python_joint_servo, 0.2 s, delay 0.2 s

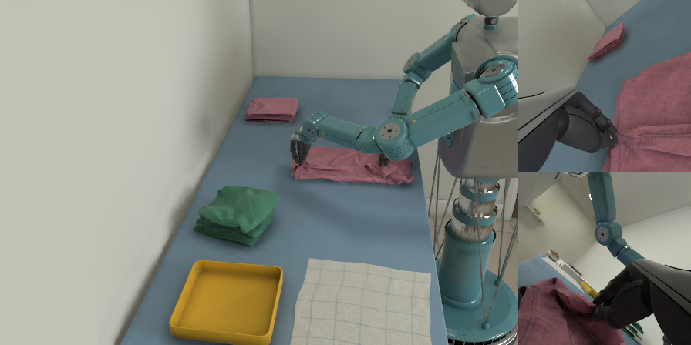R joints 42 43 -93 106 42 20 -4, 323 21 55, 21 74 -64, 18 62 77, 0, tips 16 36 124, 21 49 125, 4 47 126. L joints 63 12 -64 56 65 -46 -16, 612 22 48, 4 -6 -100, -64 77 -7, 0, tips 15 -38 125, 21 -50 126, 4 -47 124. Torso joints 328. Base. Camera 429 1620 966, 17 -84 -52, -98 -18 -4
right.servo_j([0.736, 0.750, -1.618, 1.848, 0.741, 0.353, -0.077])
right.gripper.move(0.000)
right.move_thumb(0.016, 0.036, 0.124)
right.move_index(0.021, 0.049, 0.125)
right.move_middle(0.004, 0.047, 0.126)
left.servo_j([1.105, 0.204, -1.124, 0.981, 1.129, -0.795, -0.286])
left.gripper.move(0.000)
left.move_thumb(0.015, -0.038, 0.125)
left.move_index(0.021, -0.050, 0.126)
left.move_middle(0.004, -0.047, 0.124)
torso.move(0.328)
base.move(0.000, 0.000, 0.000)

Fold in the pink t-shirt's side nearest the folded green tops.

right.move_thumb(0.019, 0.071, 0.107)
right.move_index(0.018, 0.026, 0.113)
right.move_middle(0.005, 0.036, 0.119)
left.servo_j([1.172, 0.049, -1.134, 0.705, 1.167, -0.839, -0.386])
left.gripper.move(0.001)
left.move_thumb(0.019, -0.076, 0.105)
left.move_index(0.018, -0.024, 0.112)
left.move_middle(0.005, -0.037, 0.119)
